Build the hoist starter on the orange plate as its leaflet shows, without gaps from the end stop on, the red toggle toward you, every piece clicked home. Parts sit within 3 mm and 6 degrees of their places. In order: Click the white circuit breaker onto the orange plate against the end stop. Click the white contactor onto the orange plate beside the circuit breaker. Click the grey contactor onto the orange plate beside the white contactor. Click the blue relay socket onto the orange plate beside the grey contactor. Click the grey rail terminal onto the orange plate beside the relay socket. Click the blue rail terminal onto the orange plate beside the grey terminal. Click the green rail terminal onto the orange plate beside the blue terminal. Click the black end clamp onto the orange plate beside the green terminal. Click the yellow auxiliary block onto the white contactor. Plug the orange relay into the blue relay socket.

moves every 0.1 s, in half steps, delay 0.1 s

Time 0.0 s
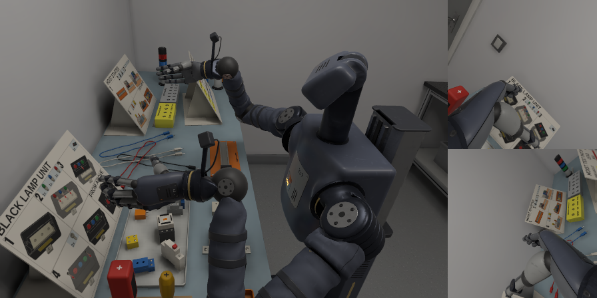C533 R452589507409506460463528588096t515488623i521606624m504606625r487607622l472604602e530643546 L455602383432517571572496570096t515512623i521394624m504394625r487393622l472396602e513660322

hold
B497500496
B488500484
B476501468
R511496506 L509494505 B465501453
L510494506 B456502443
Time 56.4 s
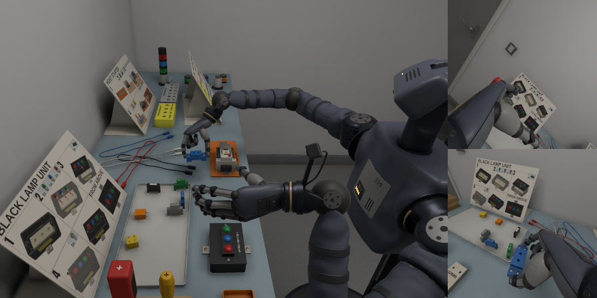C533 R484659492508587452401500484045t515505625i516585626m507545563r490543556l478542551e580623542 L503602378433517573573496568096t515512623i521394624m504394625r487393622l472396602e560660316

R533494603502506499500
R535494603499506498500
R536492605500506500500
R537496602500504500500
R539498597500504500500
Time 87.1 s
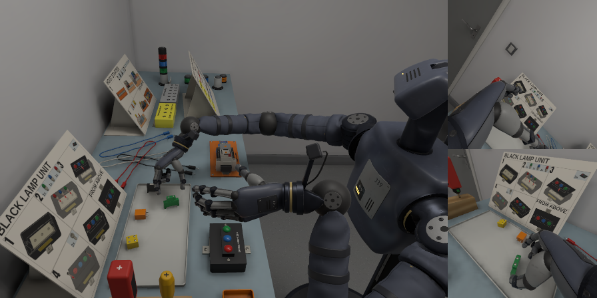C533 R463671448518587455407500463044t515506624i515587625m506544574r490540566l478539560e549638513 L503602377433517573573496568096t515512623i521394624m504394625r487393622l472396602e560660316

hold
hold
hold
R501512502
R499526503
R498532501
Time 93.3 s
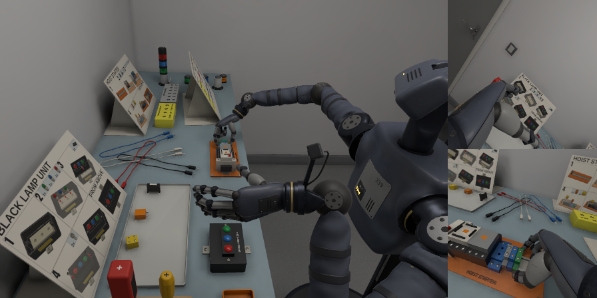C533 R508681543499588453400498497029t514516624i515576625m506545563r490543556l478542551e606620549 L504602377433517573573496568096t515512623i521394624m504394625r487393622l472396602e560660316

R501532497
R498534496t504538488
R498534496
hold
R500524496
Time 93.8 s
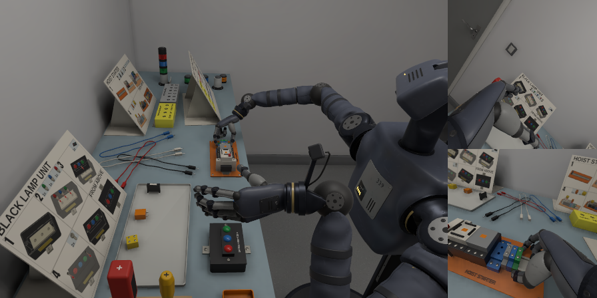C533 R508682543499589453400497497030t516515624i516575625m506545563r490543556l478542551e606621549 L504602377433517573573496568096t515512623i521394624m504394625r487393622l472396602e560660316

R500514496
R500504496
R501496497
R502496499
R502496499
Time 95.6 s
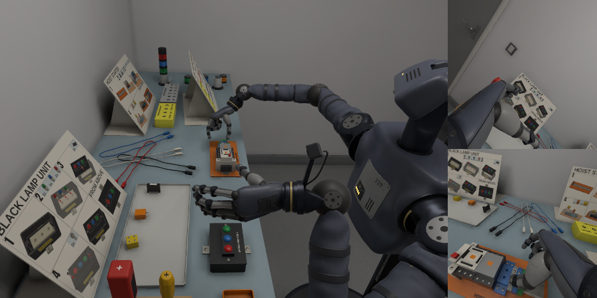C533 R498666533501587450400499496041t515508624i515584625m506544571r490540561l478539556e598624548 L503602377433517573573496568096t515512623i521394624m504394625r487393622l472396602e560660316

R428486423491496500500m500500502r500500502e427524478
R431494419491498500500r500500502
R435502419491498500500r500500502
R435504419493500499500r500500502
R436510417493502499500r500500502
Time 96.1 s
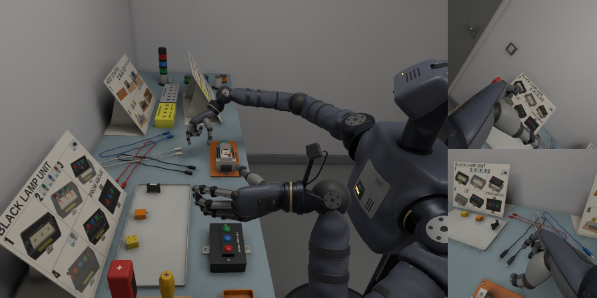C533 R479663511504582443400499492040t515509624i515584625m506544574r490540565l479539559e578631540 L503602377433517572573496568096t515512623i521394624m504394625r487393622l472396602e560660316

R436512415494502501500
R438514416494502501500
R438512416492504501500
R439514418492504501500e443510451
R442514419494504501500
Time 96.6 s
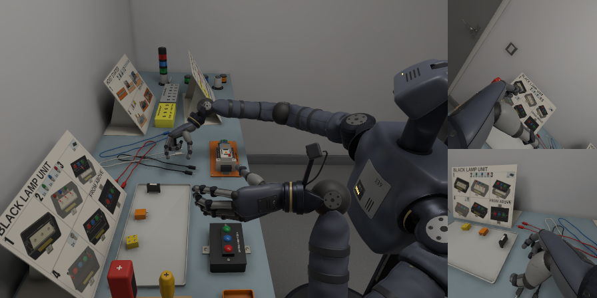C533 R461667487503578437400499494040t515509624i515584625m506544574r490540566l479539559e561636528 L503602377433517572573496568096t515512623i521394624m504394625r487393622l472396602e560660316

R443514421493504499500
R451514430494502501500
R459512444496502502500
R472514462498502501500
R482514475
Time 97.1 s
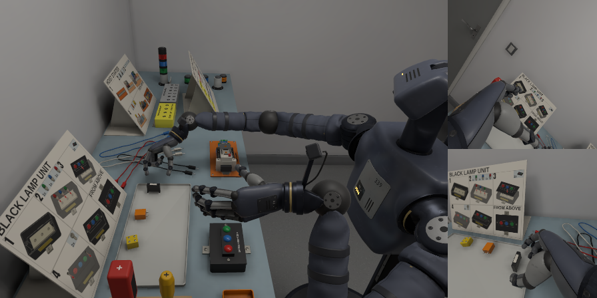C533 R447671468502574433400500496040t515509624i515584625m506544574r490540566l479539559e549639513 L503602377433517572573496568096t515512623i521394624m504394625r487393622l472396602e560660316

R492508488
hold
hold
R500510500497500499500
R497520497
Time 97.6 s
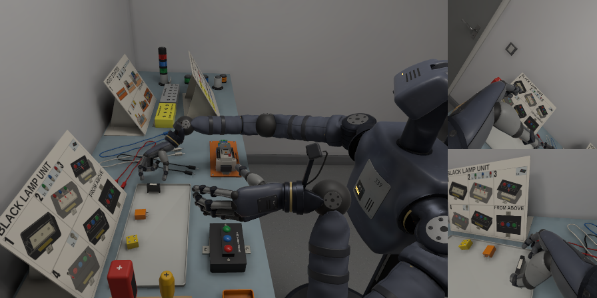C533 R445672466502574433400499497040t515509624i515584625m506544574r490540566l479539559e548639511 L503602377433517573573496568096t515512623i521394624m504394625r487393622l472396602e560660316

R498526496
R500526500
R500522500
R500518500
hold
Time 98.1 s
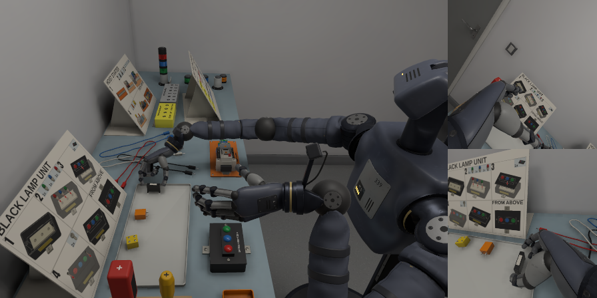C533 R445679466502573432400500497040t515509624i515584625m506544574r490540566l479539559e547643509 L503602377433517573573496568096t515512623i521394624m504394625r487393622l472396602e560660316

hold
hold
R501502502t500504500i500495500
R502506505502500499500t500505500
Rt500505500i500495500
Rt500504500i500495500
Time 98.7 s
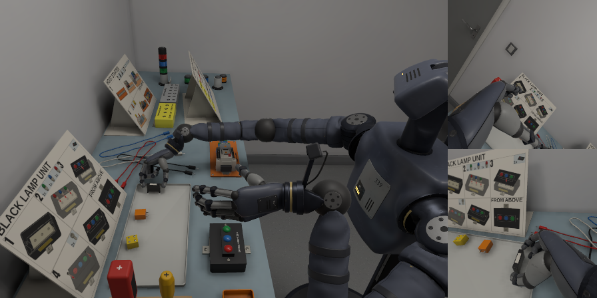C533 R445680466502574432400500497034t515512624i515580625m506544574r490540566l479539559e547643509 L503602377433517573573496568096t515512623i521394624m504394625r487393622l472396602e560660316

Rt500503500i500495500
Rt500504500i500495500
Rt500504500i500495500
R501496502t500505499i500495499
R504484505t501520496i502481495m500500498r500500498l500501498
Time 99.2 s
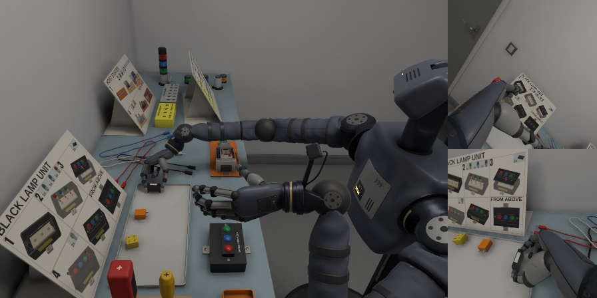C533 R445680466502574432400500497028t515516624i515574625m506544574r490540566l479539559e548643509 L503602377433517573573496568096t515512623i521394624m504394625r487393622l472396602e560660316

R510468513t502533491i504468490m500500497r500500497l501500497
R522458534t503537488i505465487m500500497r500500497l501500497e518478540
R535454554500498500500t504538487i506464486m500500497r500500497l501501497
R547458571i505464486m500500497r500500497l501500498
R553466579499498498500m500500497r500500497l500500498
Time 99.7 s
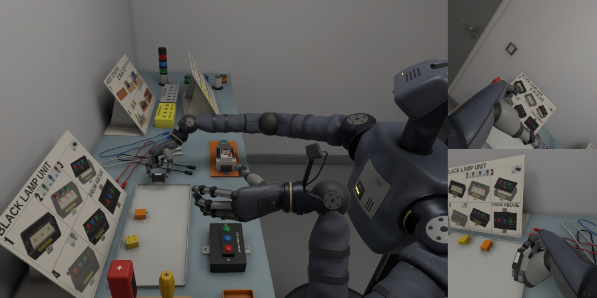C533 R451671475503574433400500496025t514519624i516573625m506544570r490540562l479540555e555638521 L503602377433517573573496568096t515512623i521394624m504394625r487393622l472396602e560660316

R555474583499498498500m500500497r500500497l500500498
R556478582500496500500
R558480581m500500497r500501498l500501498
R559484583
R559486583e556482541
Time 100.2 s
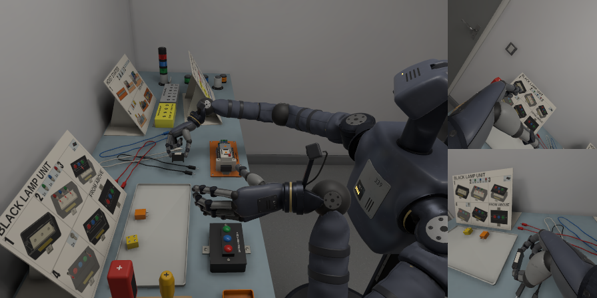C533 R467664498504574433400500495025t514519624i516573625m506544565r490541558l479540552e571636535 L503602377433517573573496568096t515512623i521394624m504394625r487393622l472396602e560660316

R559488583497498499500m500501498r500501498l500501499e553480535
R559490583
R559488583500500500500
R559490583500502500500t505537488r499502499
R559492583
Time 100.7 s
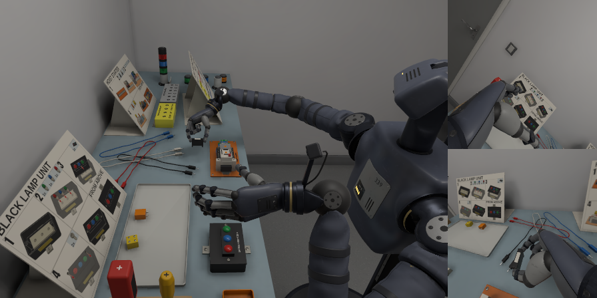C533 R484661522504574432400500494025t515519624i516573625m506545563r490542556l478541551e586631544 L503602377433517573573496568096t515512623i521394624m504394625r487393622l472396602e560660316

R559496583
R561502582
R558506575
R554512566
R544522548502500499500
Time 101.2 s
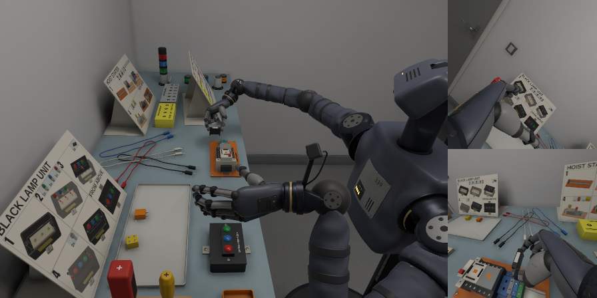C533 R501661544503573432400500495025t515519624i516573625m506545563r490543556l478541551e596627547 L503602378433517573573496568096t515512623i521394624m504394625r487393622l472396602e560660316

R535532528
R525544506
R516550493
R507546492
R503534497
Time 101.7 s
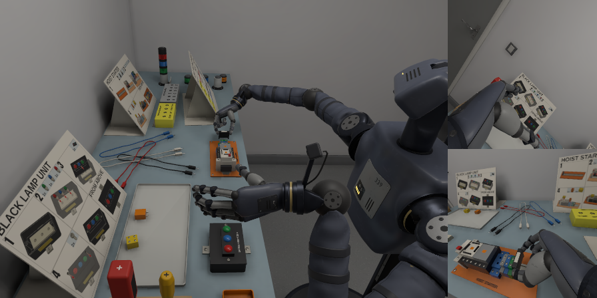C533 R508672548503574433400500495025t515519624i516573625m506545563r490543556l478541551e600626548 L503602377433517573573496568096t515512623i521394624m504394625r487393622l472396602e560660316

R501518497t505538487
hold
hold
R499504498
R498508496
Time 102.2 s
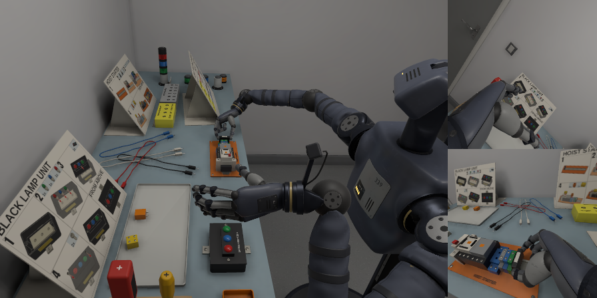C533 R508675548503574433400500495025t516519624i516573625m506545563r490543556l478541551e600627548 L503602377433517573573496568096t515512623i521394624m504394625r487393622l472396602e560660316

R499514494499500498500
R499516492
R499518494
R500516496498500501500
R501516497
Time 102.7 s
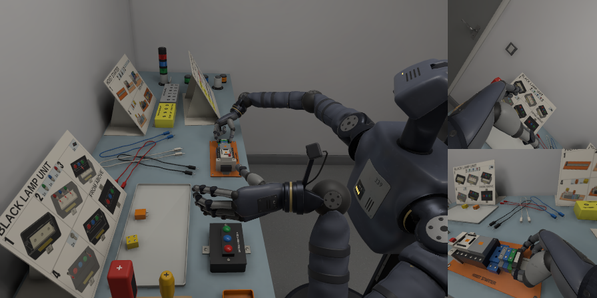C533 R508679546504573432400501495025t516519624i516573625m506545563r490543556l478541551e599629548 L503602378433517573573496568096t515512623i521394624m504394625r487393622l472396602e560660316

R501520497
R500526496501500497500
R499532494
R499536494t502537488
R499540494
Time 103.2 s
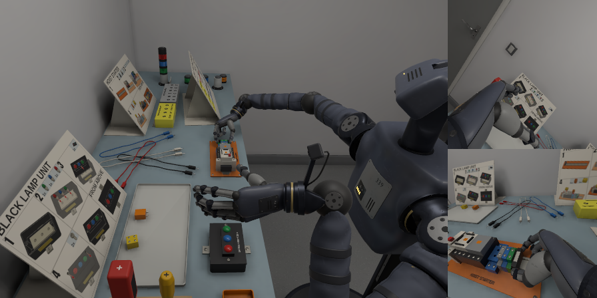C533 R508680547502573432400499496025t518519624i517573625m506545563r490543556l478541551e598630547 L504602377433517573573496568096t515512623i521394624m504394625r487393622l472396602e560660316

L495502502
hold
R501522493
R501512493
R499504494
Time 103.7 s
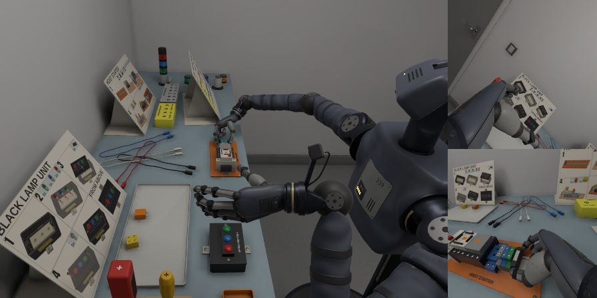C533 R508681547503573432400500496025t519519624i517573625m506545563r490543556l478541551e598630547 L504602377433517573573496568096t515512623i521394624m504394625r487393622l472396602e560660316

R500496496
R503496497
hold
hold
R501500497t502529492i503472491
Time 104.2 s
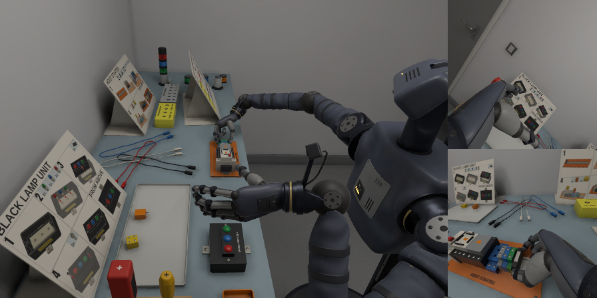C533 R508681546504573432400501496025t516518624i516573625m506545563r490543556l478541551e599629548 L503602377433517572573496568096t515512623i521394624m504394625r487393622l472396602e560660316

R499500498t501510498i501490498
R499498498t500499500i500501500
R499492498t500498500i501502500 L500500500
R498478496t501498500i501503500
R497462493500502500500t501497500i501504500
R488446477500504500500t500494500i500506500m500499505r500498504l500500503
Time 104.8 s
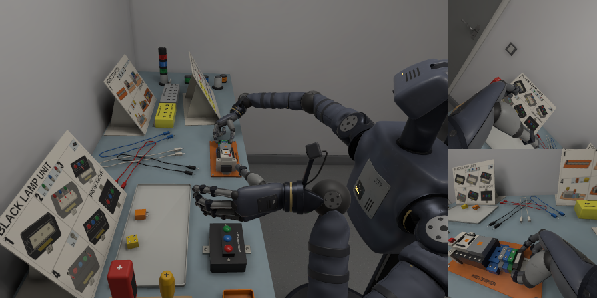C533 R507677546504573432400501495031t516514624i516576625m506545563r490543556l478541551e600627548 L503602378433517573573496568096t515512623i521394624m504394625r487393622l472396602e560660316

R473436459500508500500t499496500i499504500m500499506r500499504l500499503
R460440439502512499500t499499500m500500506r500498506l501498506
R452452423502516499500t499502500m500500506r500500504
R446468414502516499500m500500505r500501503l500500503
R444478413502516499500r500500502l500500502e479506496
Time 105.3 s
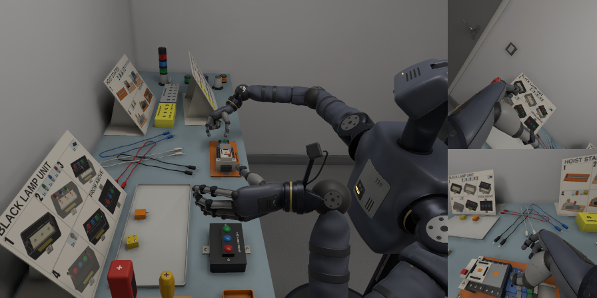C533 R497663530497574433400502506036t515512624i515581625m506544572r490541563l479539557e600624548 L503602377433517573573496568096t515512623i521394624m504394625r487393622l472396602e560660316

R442488410502518499500r500500502
R444494409500518500500m500500501
R446500408500518500500r500499501l501500501
R446502408502520499500r500499501
R448506407501520497500
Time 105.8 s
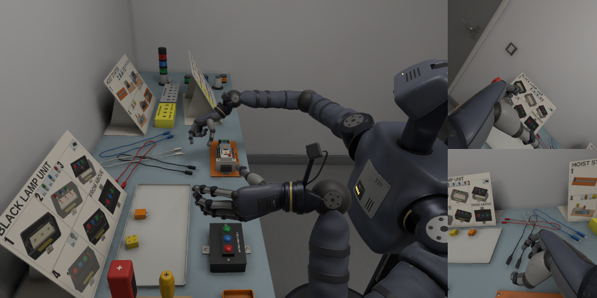C533 R481661505487575435403503522035t515512624i515581625m506544574r490541565l479539559e588629545 L503602378433517573573496568096t515512623i521394624m504394625r487393622l472396602e560660316

R449506406500520500500
R451506406500520500500
R451508406502522499500
R453510405502522499500
R455510404501524502500e430522446
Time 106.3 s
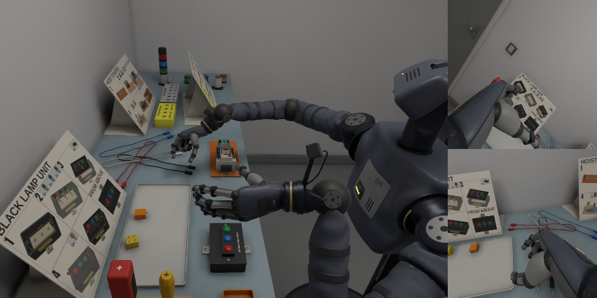C533 R468662482477576439408504539035t515512624i515581625m506544574r490540566l479539560e574635537 L503602378433517572573496568096t515512623i521394624m504394625r487393622l472396602e560660316

R457510403501524502500e428520438
R460510402501524502500
R462512401500528500500
R463514398502528499500
R467514397503530501500
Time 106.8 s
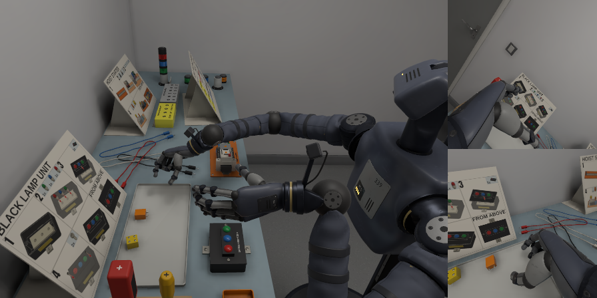C533 R454666452462576447421503561035t515512624i515581625m506544574r490540566l479539560e550643513 L503602378433517572573496568096t515512623i521394624m504394625r487393622l472396602e560660316

R470514398502532504500e441510388
R471514397501532502500e448502379
R475514395503534501500e458500367
R480516397503536501500e467494357
R485514402503534501500
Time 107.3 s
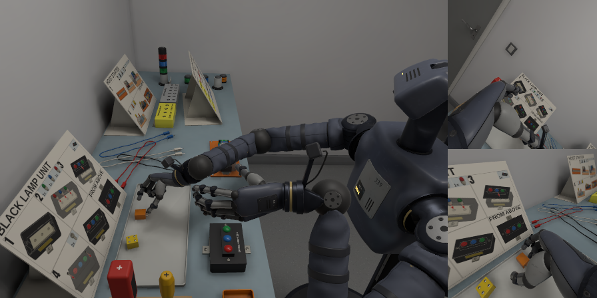C533 R445670424447576462443501582035t515512624i515581625m506544574r490540566l479539560e537644478 L503602378433517572573496568096t515512623i521394624m504394625r487393622l472396602e560660316

R490514415502530499500
R494512433500526500500e501476384
R497512455500520500500e504472415
R499510472500512500500e505480443
R501506487500506500500
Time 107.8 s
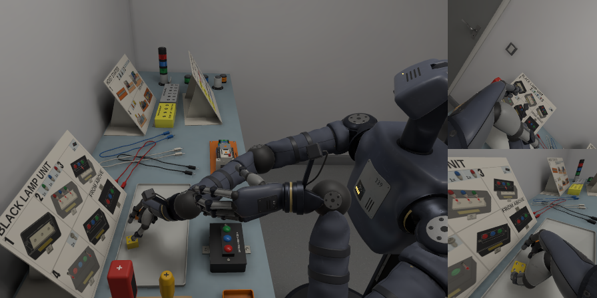C533 R443673405440577477464500593035t515512624i515581625m506544574r490540566l479539560e536638450 L503602377433517572573496568096t515512623i521394624m504394625r487393622l472396602e560660316

hold
hold
hold
hold
R498510501t500505500i500495500
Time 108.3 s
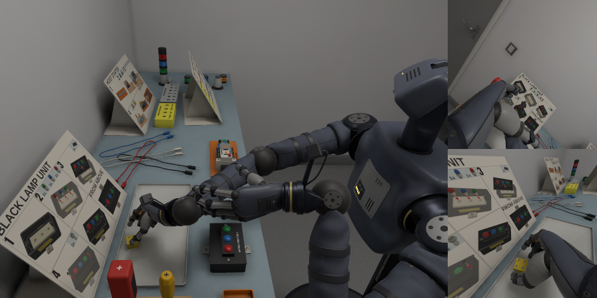C533 R443674405440577478466500594035t515512624i515581625m506544574r490540566l479539560e536638449 L503602377433517573573496568096t515512623i521394624m504394625r487393622l472396602e560660316

R499522503e499502498
R499528503502500499500t500505500e501500497
R499528503t501509499i501492499m500500499l500500499e501500497
R500524500t500501500i500500501m500499500l500499500e501498497
R500516500e501498497
